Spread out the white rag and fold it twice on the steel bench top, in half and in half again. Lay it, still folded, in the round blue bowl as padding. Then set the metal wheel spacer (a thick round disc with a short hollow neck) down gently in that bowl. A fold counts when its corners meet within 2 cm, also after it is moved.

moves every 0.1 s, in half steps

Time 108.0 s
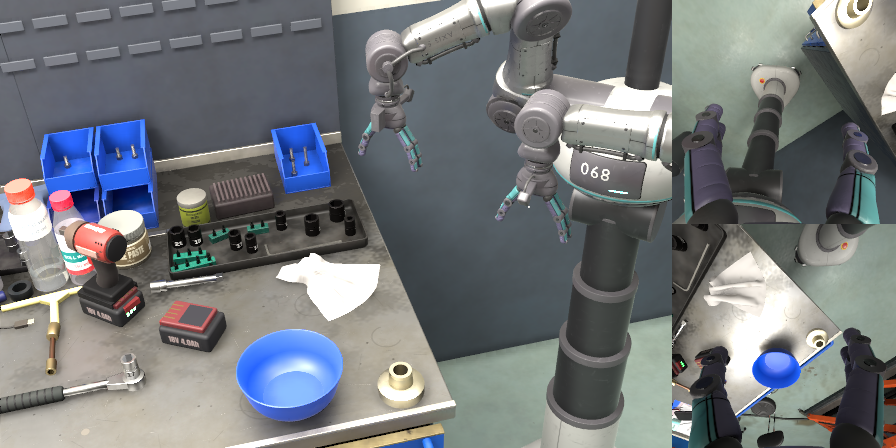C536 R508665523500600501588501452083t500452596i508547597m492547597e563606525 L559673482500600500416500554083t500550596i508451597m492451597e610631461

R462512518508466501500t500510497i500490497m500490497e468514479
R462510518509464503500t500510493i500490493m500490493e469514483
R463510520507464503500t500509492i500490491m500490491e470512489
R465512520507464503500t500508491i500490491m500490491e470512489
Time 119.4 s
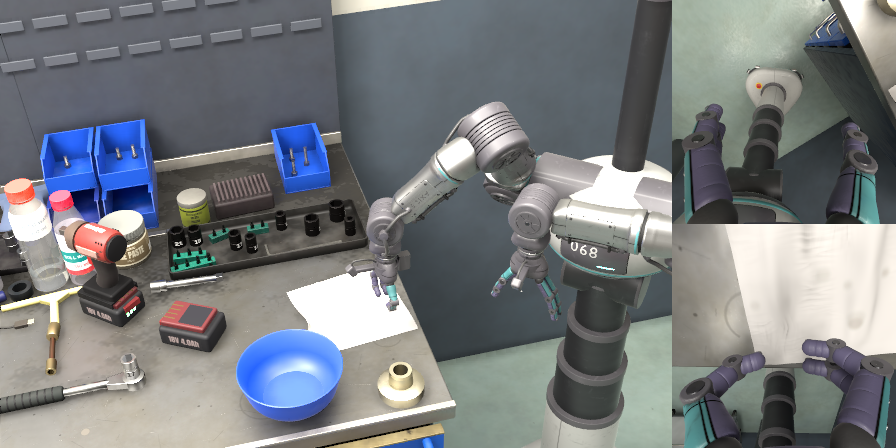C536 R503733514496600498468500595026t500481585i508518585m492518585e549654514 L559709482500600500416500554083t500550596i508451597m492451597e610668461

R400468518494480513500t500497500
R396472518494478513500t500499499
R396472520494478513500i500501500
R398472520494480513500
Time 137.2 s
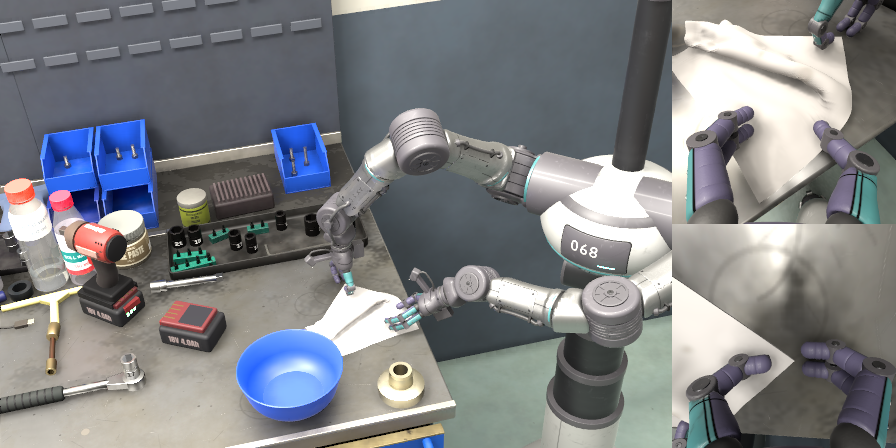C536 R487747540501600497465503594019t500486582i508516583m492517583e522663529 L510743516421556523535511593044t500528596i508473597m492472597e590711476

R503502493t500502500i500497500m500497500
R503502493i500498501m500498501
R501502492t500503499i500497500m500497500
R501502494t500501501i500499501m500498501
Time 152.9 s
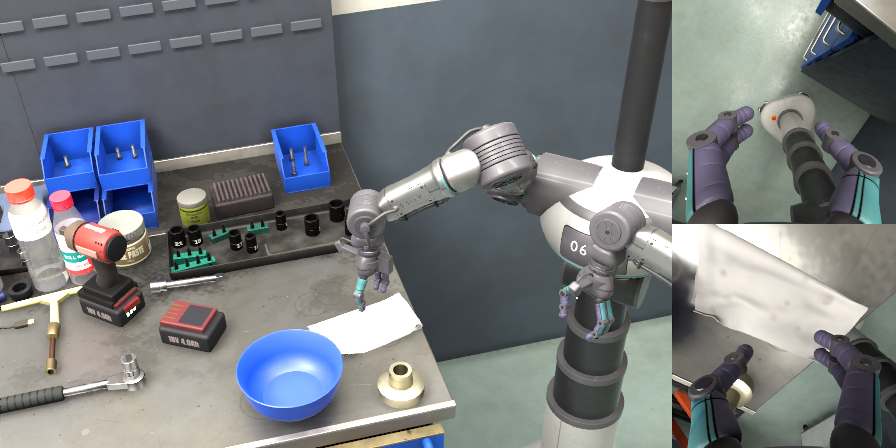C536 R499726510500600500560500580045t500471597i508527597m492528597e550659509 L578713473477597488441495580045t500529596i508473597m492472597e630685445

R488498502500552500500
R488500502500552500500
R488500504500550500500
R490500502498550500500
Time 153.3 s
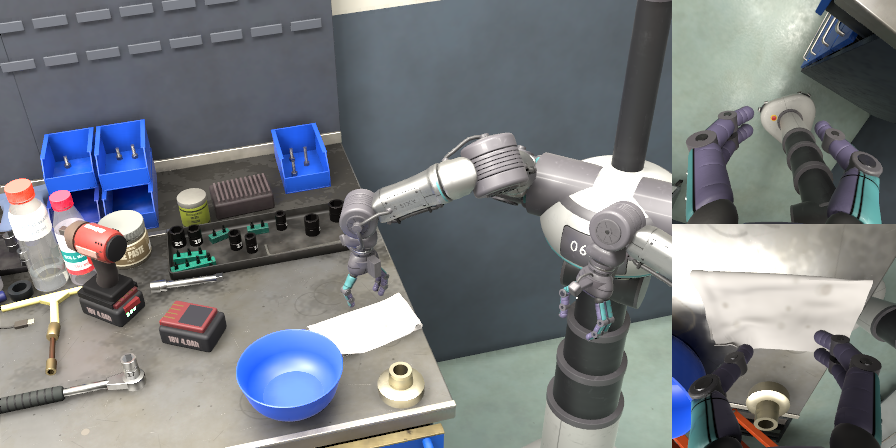C536 R496726510500600500585500552045t500471597i508527597m492528597e548662507 L578713473477597488441495580045t500529596i508473597m492472597e630685445

R492500501500538500500
R496498501500518500500
hold
hold
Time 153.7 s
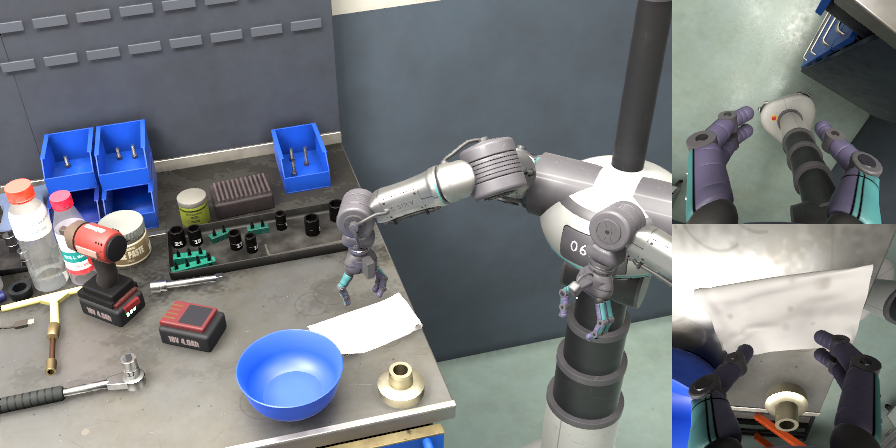C536 R496726510500600500592500540045t500471597i508527597m492528597e548663506 L578713473477597488441495580045t500529596i508473597m492472597e630685445

R500506500
R500538498
R497570496
R497566496500502498500
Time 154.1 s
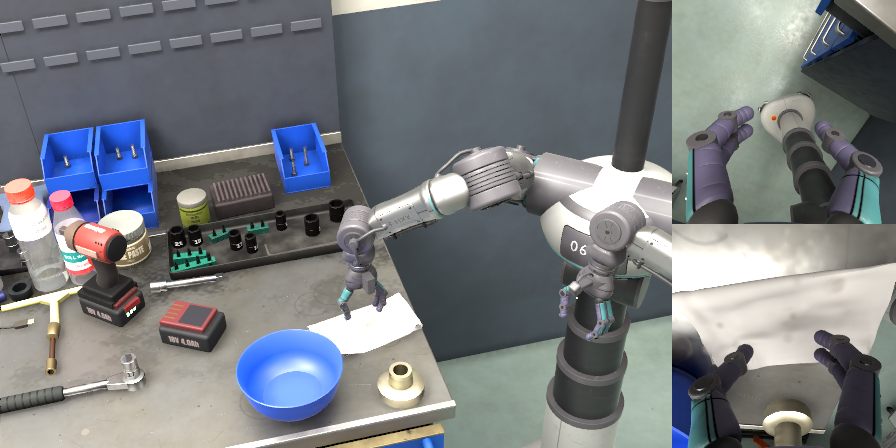C536 R495736509500600500591500540045t500471597i508527597m492528597e545667505 L578713473477597488441495580045t500529596i508473597m492472597e630685445

R500548498
R500538500500500500500
R500534500t500501500i500498500m500498500
R500522500i500499500m500499500
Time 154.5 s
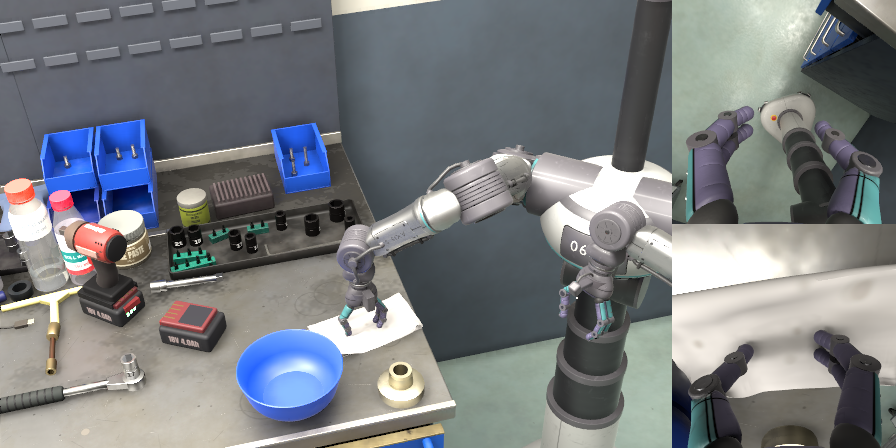C536 R495743509501600500592499540045t500471596i508527597m492527597e542671504 L578713473477597488441495580045t500529596i508473597m492472597e630685445

Rt500506499i500495500m500495500
Rt500513498i500490499m500490499
Rt500520495i500484497m500485497
Rt500519494i500484496m500484496
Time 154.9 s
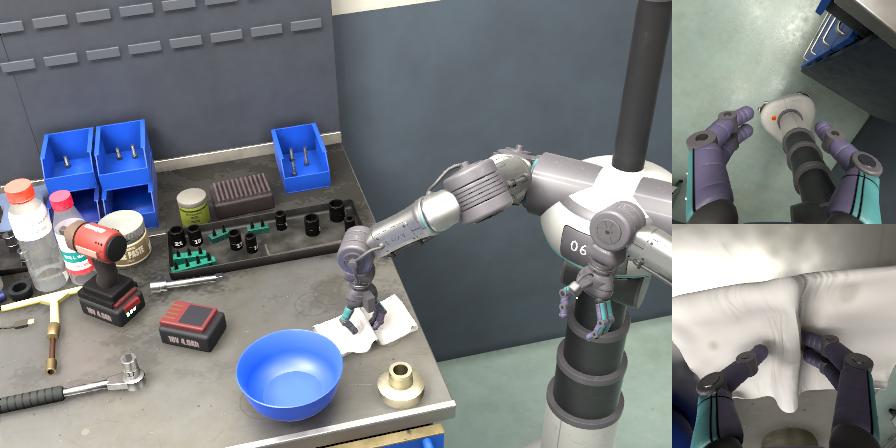C536 R495744509501600500592499540019t500486594i508516595m492516595e542672504 L578713473477597488441495580045t500529596i508473597m492472597e630685445

R500502500t500515495i500486497m500486497
Rt500509497i500490498m500490498
Rt500505499i500493499m500493499
Rt500503501i500495500m500495500
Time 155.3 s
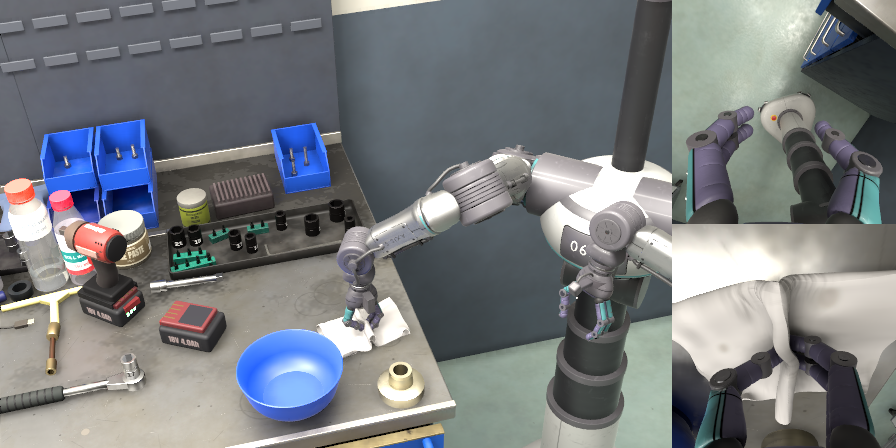C536 R495744509501600500592499540000t500496591i508506593m492506593e542672504 L578713473477597488441495580045t500529596i508473597m492472597e630685445

R500498500502500498500t500504500m500495500
Rt500507498i500493498m500493498
Rt500508497i500492497m500492497
Rt500509496i500491497m500491497
Ri500491496m500491496
Rt500509495i500490496m500490496
Rt500510495
hold
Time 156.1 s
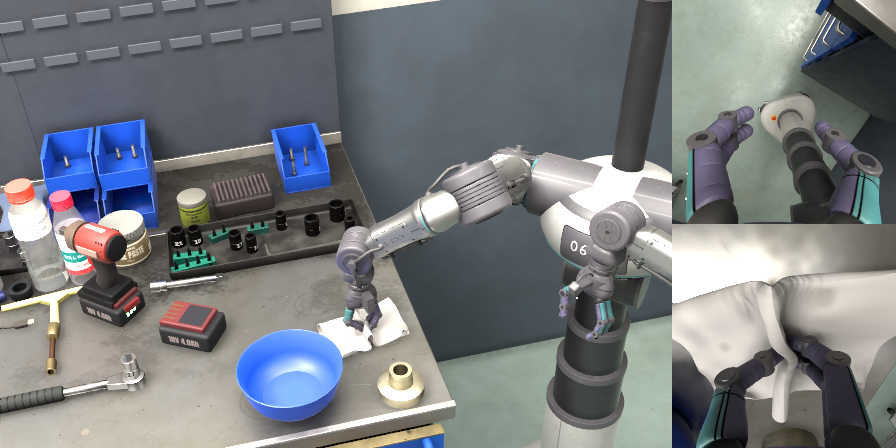C536 R495744509502600501592498540000t500496593i508505595m492505595e542672503 L578713473477597488441495580045t500529596i508473597m492472597e630685445

hold
Ri500490495m500490495
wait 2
R500470500
R500440500
R502426500t500511494
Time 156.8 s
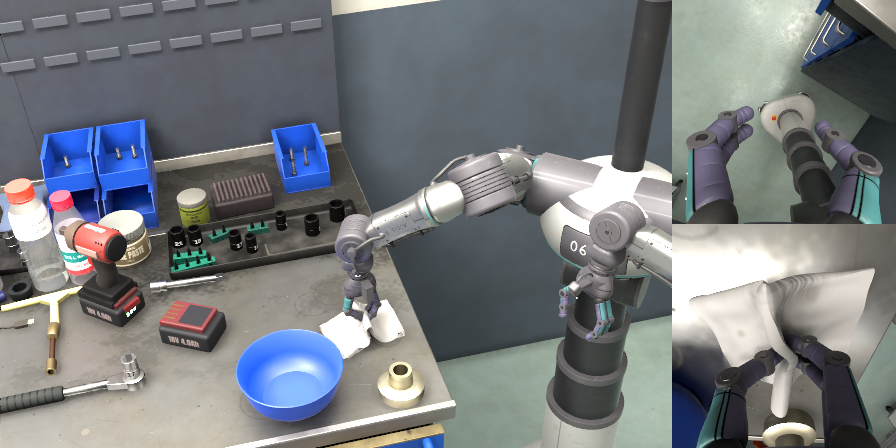C536 R495736509502600501592498540000t500496593i508505595m492505595e544669504 L578713473477597488441495580045t500529596i508473597m492472597e630685445

R504426501
R517430505500504498500i500489495
R536438511500506498500m500489495e536454521
R561460517501510496500e547444531
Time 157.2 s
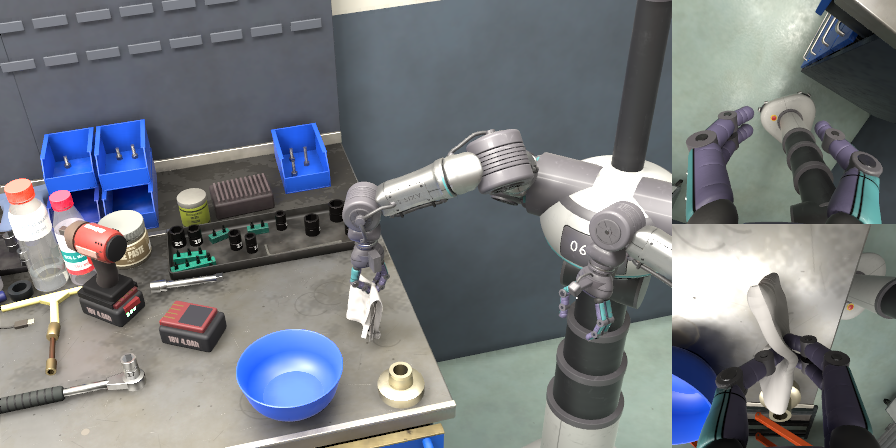C536 R501722511503600501593497537000t500496593i508505595m492505595e550661507 L578713473477597488441495580045t500529596i508473597m492472597e630685445

R583482523503514493500e558446535
R593494526503516493500e562452537
R595502526503518493500e559458541
R587518525503516493500e543466540
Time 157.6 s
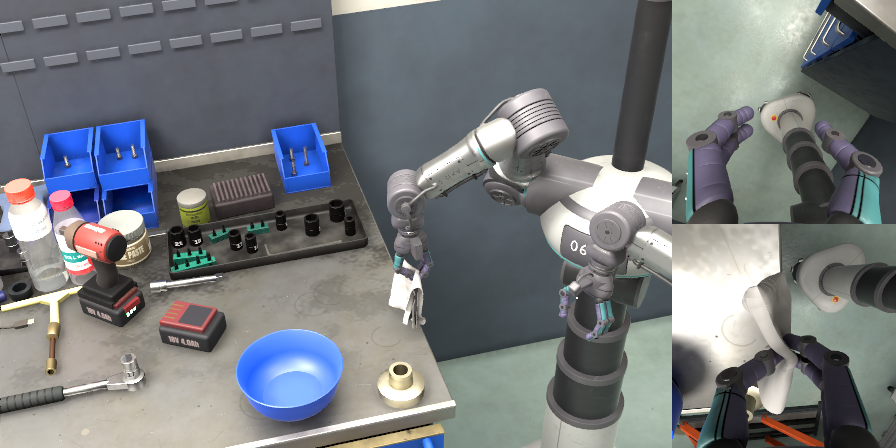C536 R518721515507600502596492527000t500496593i508504595m492505596e563650515 L578713473477597488441495580045t500529596i508473597m492472597e630685445

R572536521501512494500e518474536
R542556512501506496500e476488518
R511568502501502496500e445506497
R475552494501502492500
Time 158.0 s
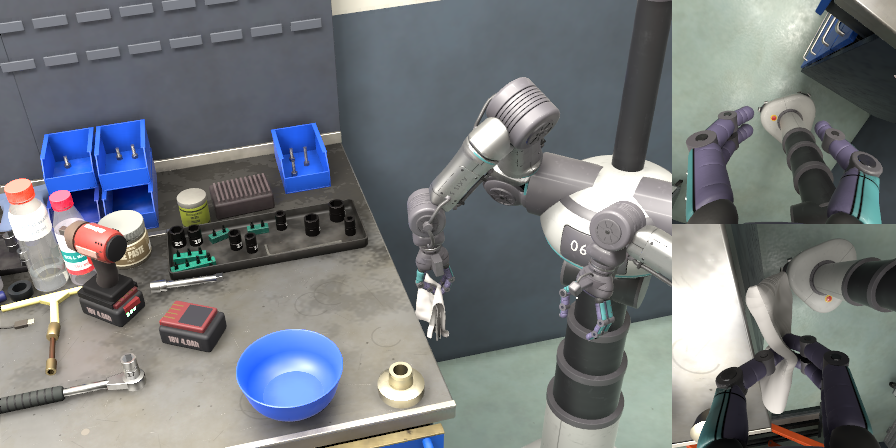C536 R528733518512599503597488521000t500496593i508504595m492505596e560647519 L578713473477597488441495580045t500529596i508473597m492472597e630685445

R449530488502500489500
R435514486502500488500
R433508484504500485500
R433508484505500481500
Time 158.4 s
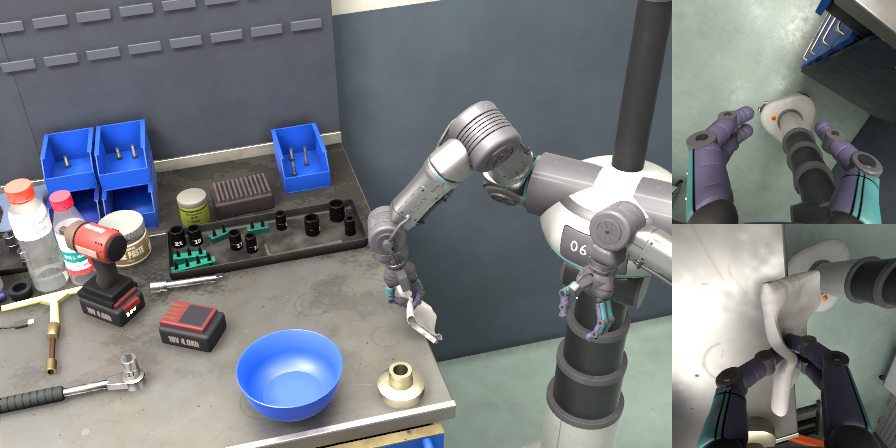C536 R514737514522597505595477520000t500496593i508504595m492505596e546654515 L578713473477597488441495580045t500529596i508473597m492472597e630685445

R433510484504500477500
R433512486506500473500e426564491
R433514486506500471500e426576495
R433514484505500469500e426588506
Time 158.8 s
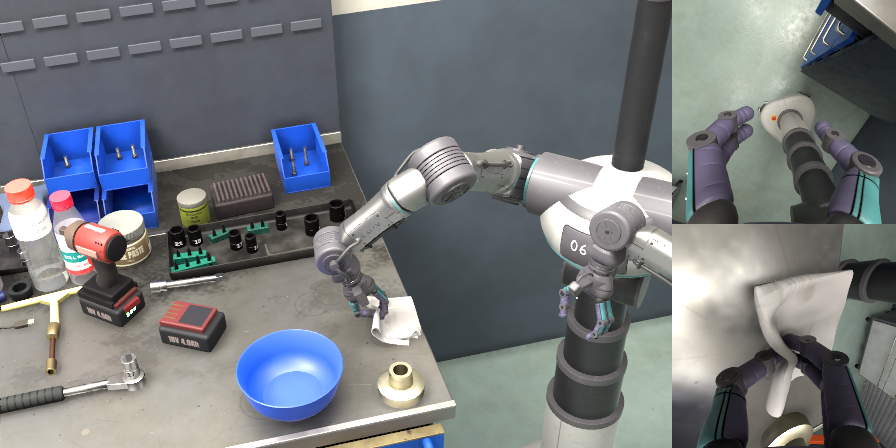C536 R500739512542590509588457519000t500496593i508504595m492504596e530668514 L578713473477597488441495580045t500529596i508473597m492472597e630685445

R437512486506500471500e431598513
R460508492503500483500e461568508
R487502496e488522504
hold
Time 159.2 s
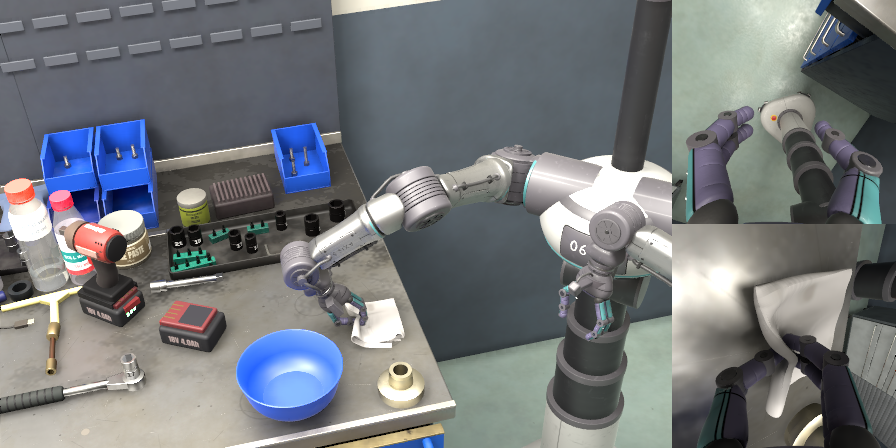C536 R493741510552585511583447517000t500496593i508504595m492504596e520682516 L577713473477597488441495580045t500529596i508473597m492472597e630685445

hold
hold
Rt500505497i500495497m500495497
Rt500494501i500505500m500505500
Rt500486502i500513501m500512501
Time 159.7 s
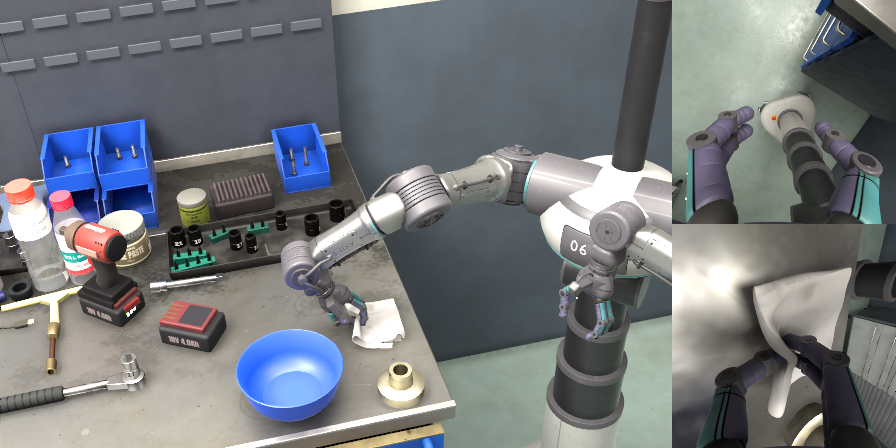C536 R493741510552585511583447517000t500495593i508505595m492505595e521681516 L578713473477597488441495580045t500529596i508473597m492472597e630685445

Rt500485503i500514502m500514502
Rt500490502i500510501m500510501
Ri500504500
Rt500499500i500501500m500501500
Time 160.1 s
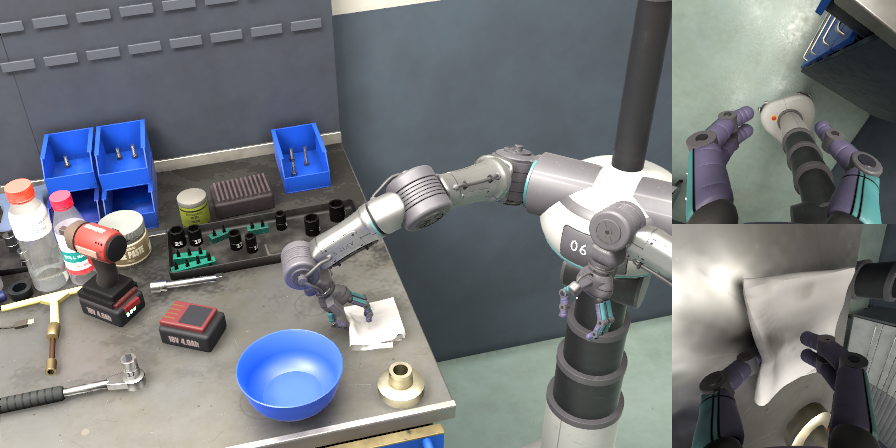C536 R493741510552585511583447518024t500482596i508517597m492517597e521681516 L578713473477597488441495580045t500529596i508473597m492472597e630685445

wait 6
R498496500
R492476499
R485456496t500498500i500502500m500502500
R489450496505498505500t500495500i500505500m500505500
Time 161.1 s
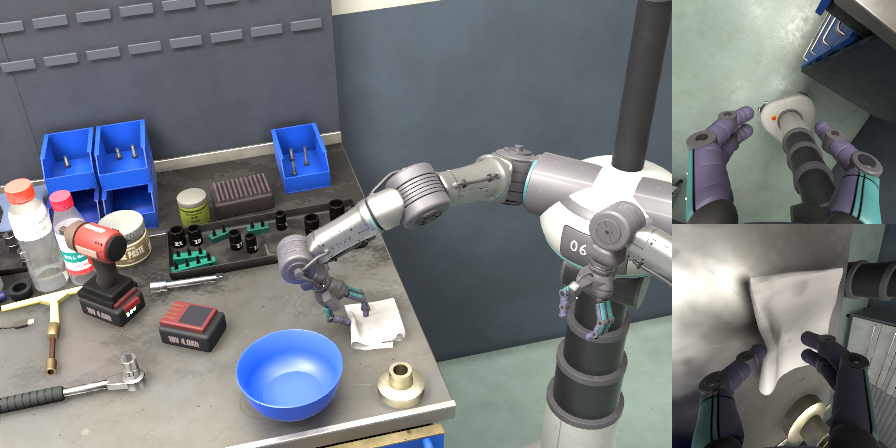C536 R491736510552585511583447518026t500481596i508518597m492518597e520680517 L578713473477597488441495580045t500529596i508473597m492472597e630685445

R498452498508496513500t500495500i500505500m500505500
R512462498512496522500m500504500
R524476500513494528500
R531484501515494530500e574468456
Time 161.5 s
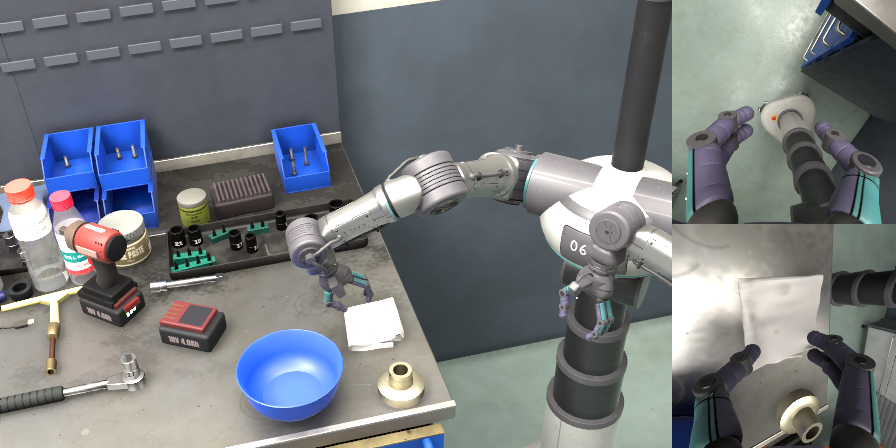C536 R493728509538591519590459517035t500476596i508522597m492523597e528672512 L578713473477597488441495580045t500529596i508473597m492472597e630685445

R531488501515494530500e576480458
R533490501515494530500e576482466
R533490503515494530500e573480474
R533488503515494530500
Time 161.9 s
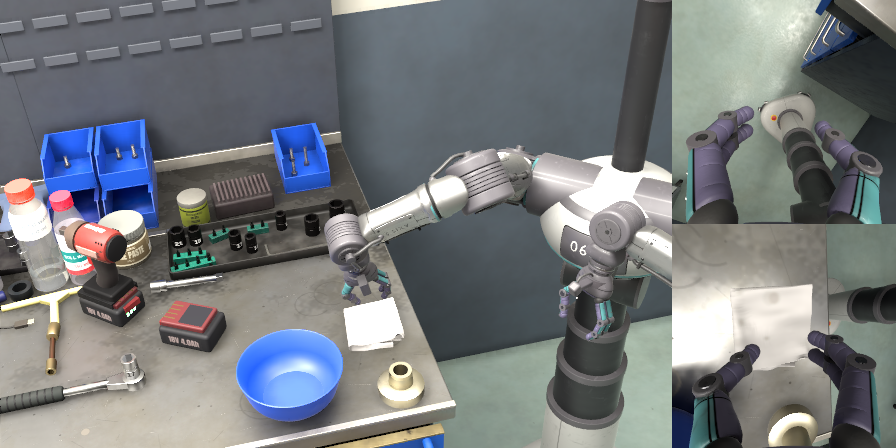C536 R499726510516594531596478517035t500476596i508523597m492523597e545668505 L578713473477597488441495580045t500529596i508473597m492472597e630685445

R531488501515494530500e572490483
R531490503515494530500e561474503
R531492503515494528500e544458521
R518494501509496517500e521468519
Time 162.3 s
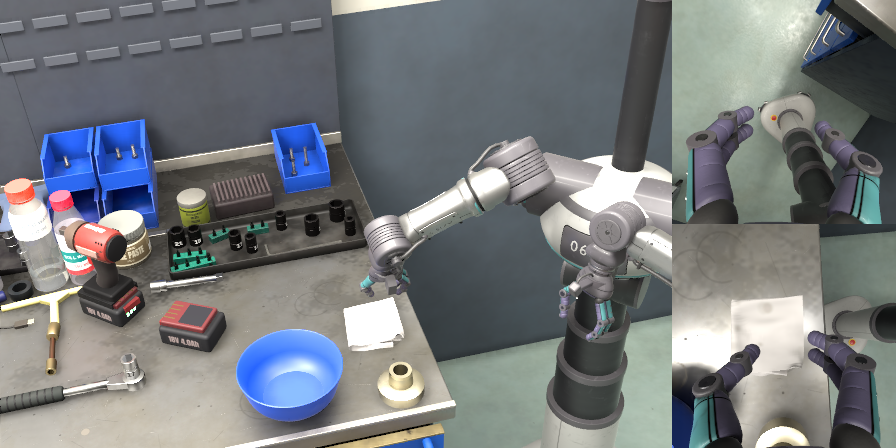C536 R506724511494591542598498520035t500476596i508523597m492523597e558662504 L578713473477597488441495580045t500529596i508473597m492472597e630685445

R506496499
hold
R500500500500500500500
R496502501498500498500
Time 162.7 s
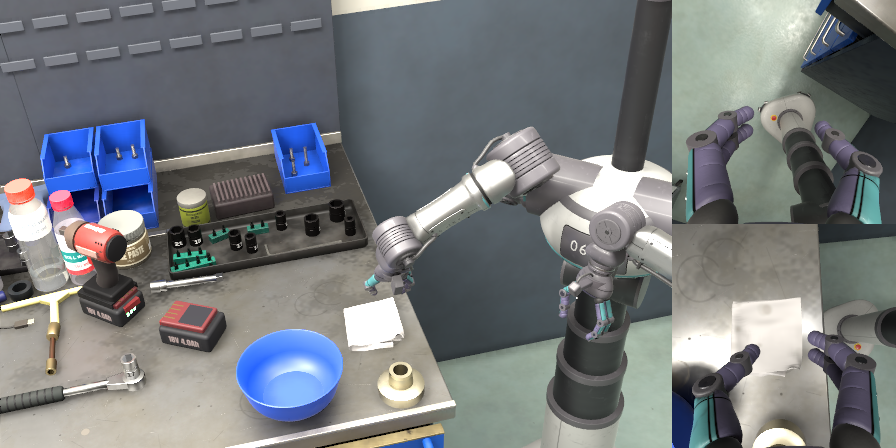C536 R506723510491590543598500521035t500476596i508523597m492523597e559660505 L578713473477597488441495580045t500529596i508473597m492472597e630685445

R477512497485504494500
R456524493472508488500
R446530492467510485500
R444532493465512485500e421514523
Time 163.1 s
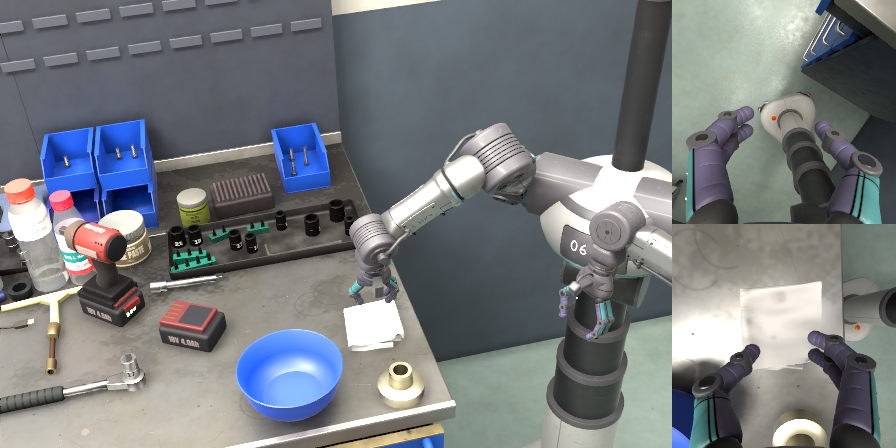C536 R499728509500596527599496516035t500476596i508523597m492523597e547660509 L578713473477597488441495580045t500529596i508473597m492472597e630685445

R444534493466512487500e428526517
R448536494466510487500e434532517
R463538496474506490500e449534510
R477540497485504494500
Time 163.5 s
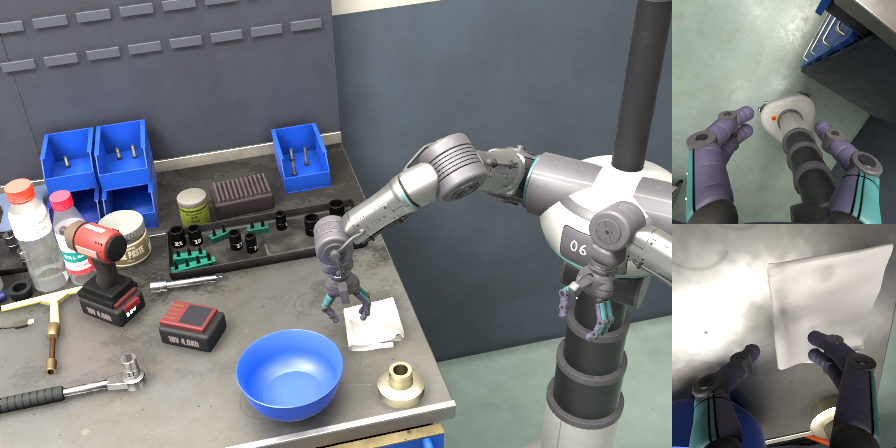C536 R488736507510599504599490511035t500476596i508523597m492523597e533667512 L577713473477597488441495580045t500529596i508473597m492472597e630685445

R489542498
R498538498t500502500i500498500m500498500
R504524501t500503500
R506508501500500498500t500508498i500494499m500494499
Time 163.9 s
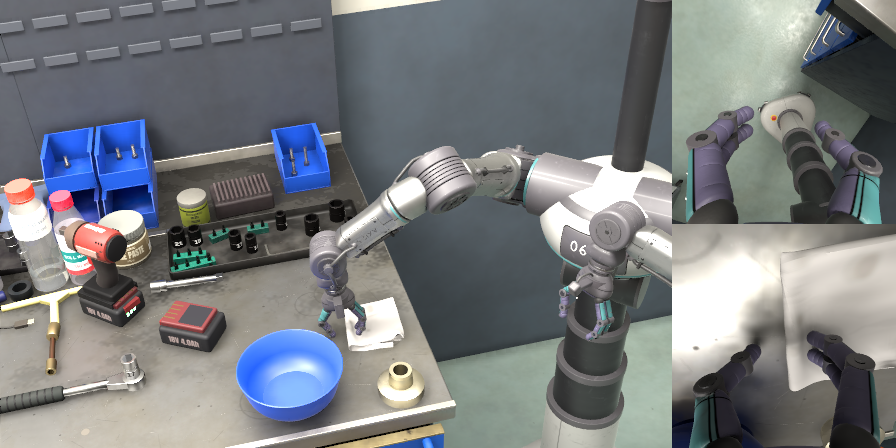C536 R487743507511599501599489510034t500477596i508522597m492522597e530671512 L578713473477597488441495580045t500529596i508473597m492472597e630685445

R506502501t500503500i500498500m500497500
R506502501501500496500t500504500i500496500m500495500
R506500501t500500501i500499500m500499500
R506502501501500496500t500506499i500495499m500496499
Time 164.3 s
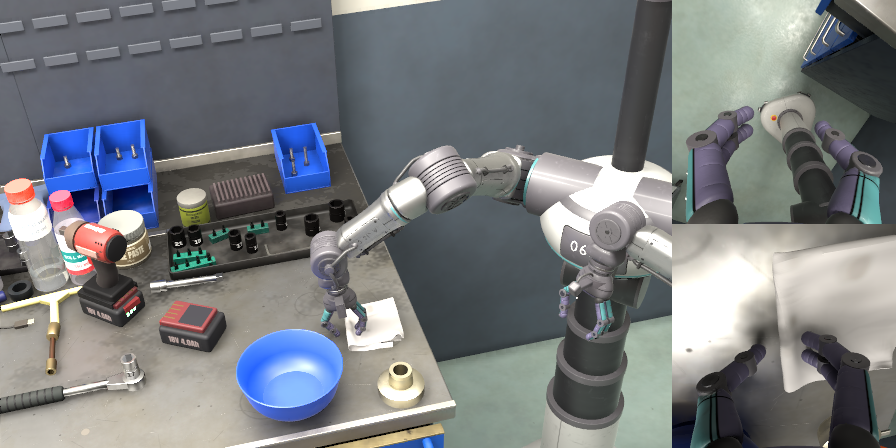C536 R488743507512599501599488510026t500481596i508518597m492518597e530671512 L578713473477597488441495580045t500529596i508473597m492472597e630685445

R506502501t500512497i500491498m500491498
R506502501499500496500t500512497
R506500501t500513495i500489497m500489497
R506498501502500498500t500512495i500489497m500489497
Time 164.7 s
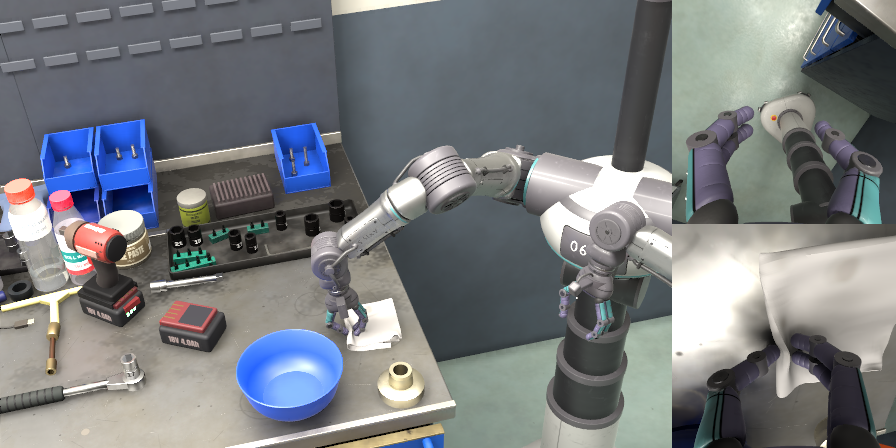C536 R489744507514599501598485510008t500492593i508510595m492510595e529671512 L578713473477597488441495580045t500529596i508473597m492472597e630685445

R506498501502500498500t500510496i500490497m500491497
R504500501500500498500m500492497
R504500501499500496500t500508497i500492497m500492497
R504500501
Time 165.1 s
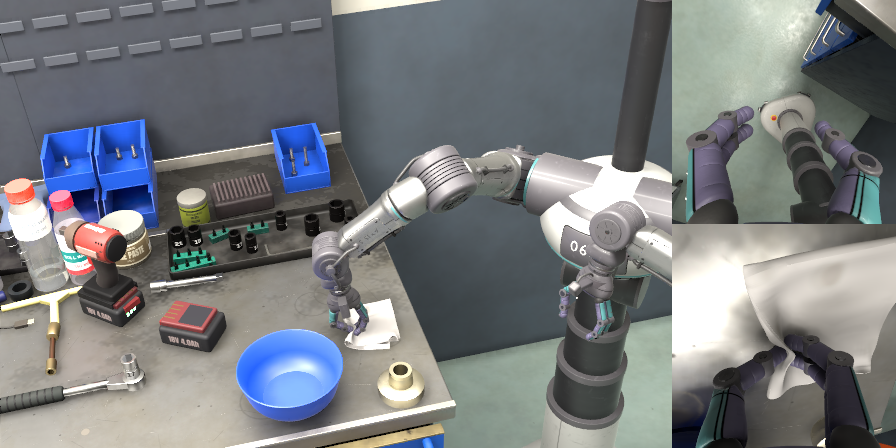C536 R490743508517599502598483510000t500497592i508506594m492506594e530671512 L578713473477597488441495580045t500529596i508473597m492472597e630685445

R504500499i500491497m500491497
Rt500509496i500491496
Rm500490496
Rt500510495i500490496
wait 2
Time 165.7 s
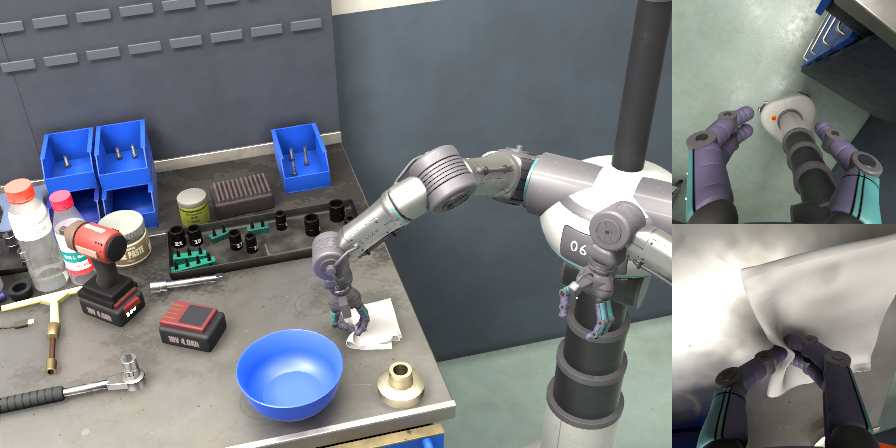C536 R491743507517599502598483510000t500497593i508505595m492506595e530671512 L578713473477597488441495580045t500529596i508473597m492472597e630685445

R505474503i500490495m500489495
R507450505
R507440505t500511494i500490495
R503440508501498504500
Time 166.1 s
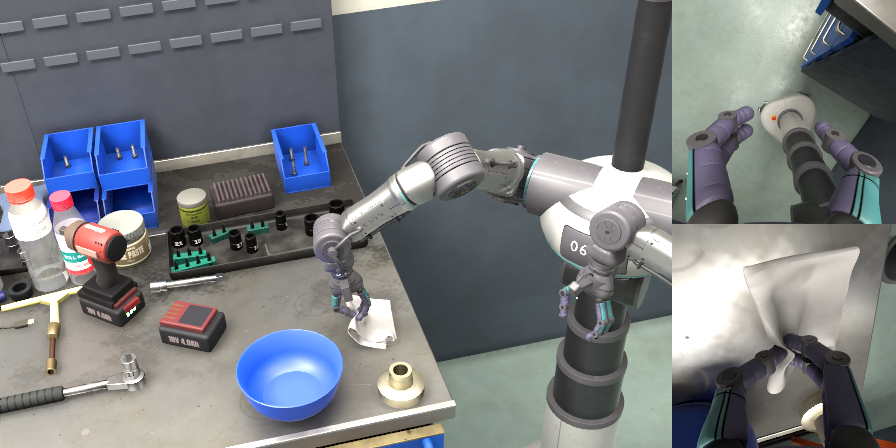C536 R492733508517599502598483510000t500497593i508505595m492506596e533666513 L578713473477597488441495580045t500529596i508473597m492472597e630685445

R490444512498498512500
R474450516496496523500i500489495
R463464520494496529500
R455478521495496533500m500489495
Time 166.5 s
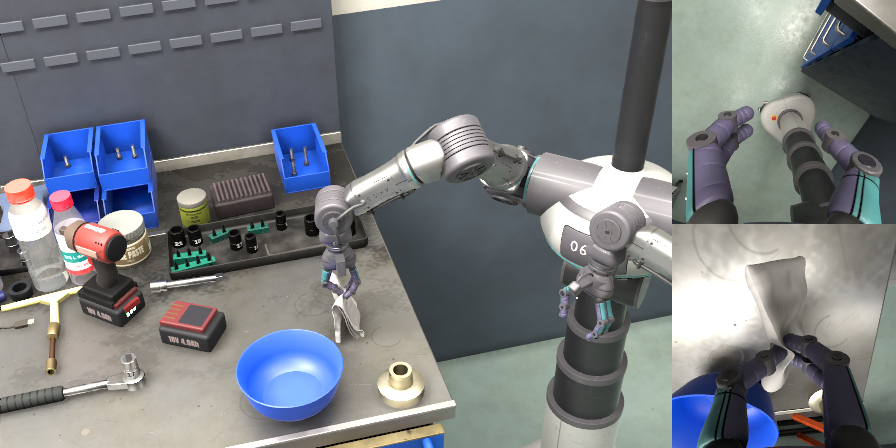C536 R487725511502600499599498513000t500497593i508505596m492506596e537659515 L578713473477597488441495580045t500529596i508473597m492472597e630685445

R451486522495494535500
R451488522494494537500
R451488522494494537500
R450488520494494537500e490484528
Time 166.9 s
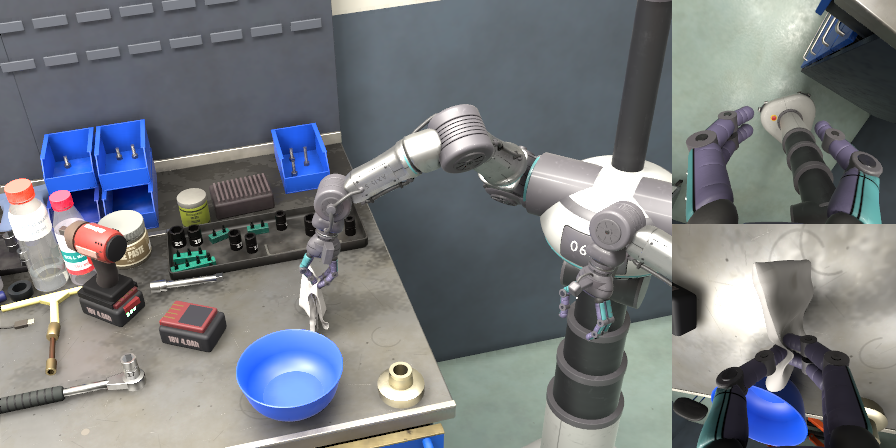C536 R474722517472596494594529517000t500497593i508505596m492505596e537657519 L578713473477597488441495580045t500529596i508473597m492472597e630685445

R450488520493494535500
R454488519495496533500
R472492513497498521500m500489495
hold
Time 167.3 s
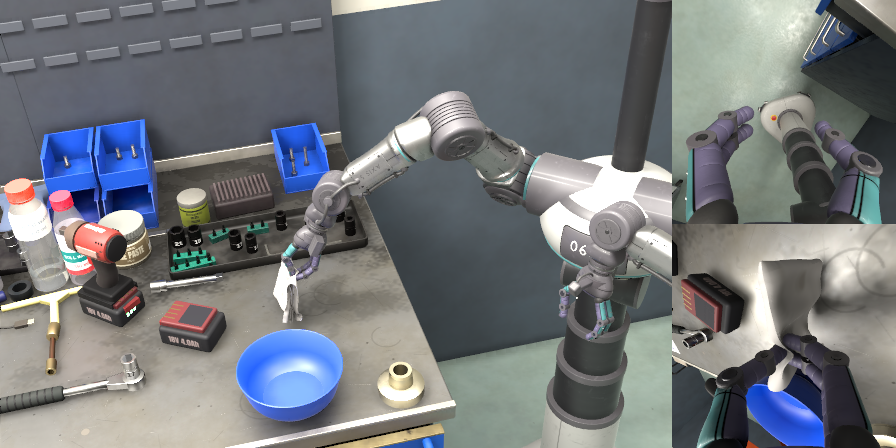C536 R466720520454589490587547518000t500497593i508505596m492505596e534654524 L578713473477597488441495580045t500529596i508473597m492472597e630685445

hold
R500500500
hold
hold
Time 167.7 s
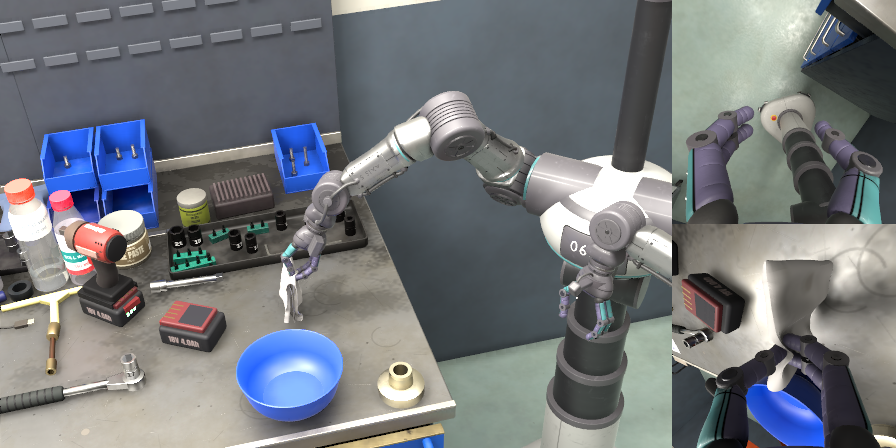C536 R466720520455589490587546518000t500497593i508505596m492505596e534654525 L578713473477597488441495580045t500529596i508473597m492472597e630685445

hold
hold
hold
hold
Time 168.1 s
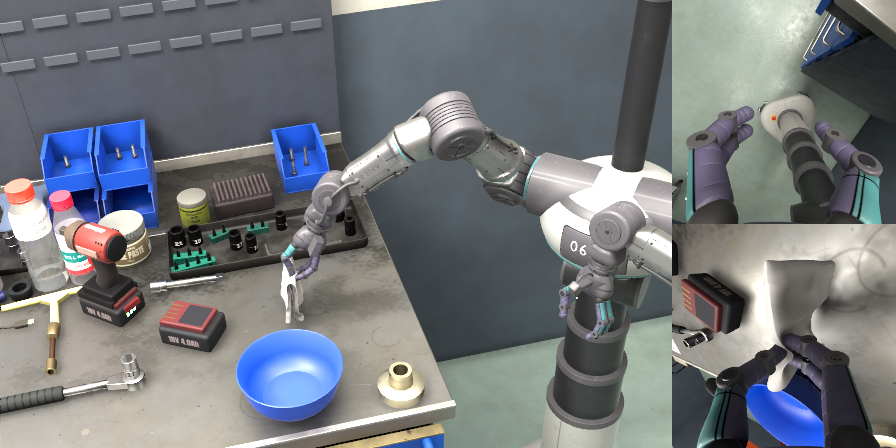C536 R466720520455589490587546518000t500497593i508505596m492505596e534654525 L578713473477597488441495580045t500529596i508473597m492472597e630685445

hold
hold
hold
hold
